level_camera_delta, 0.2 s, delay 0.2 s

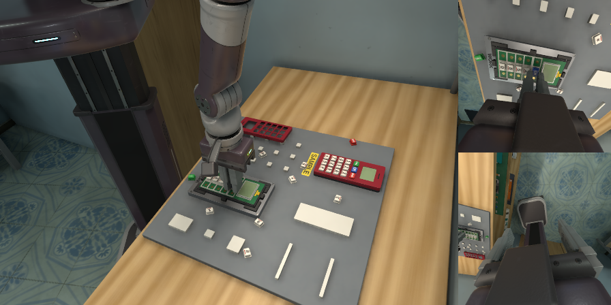R -501 286 377, 0 100 0, -100 0 1, 94. L -56 519 474, 0 100 0, 89 0 -46, 10. Base. Camera 572, -8 67 74, 99 12 0

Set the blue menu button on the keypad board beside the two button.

R500500500500500500500 L500500500500500500515 B500500500
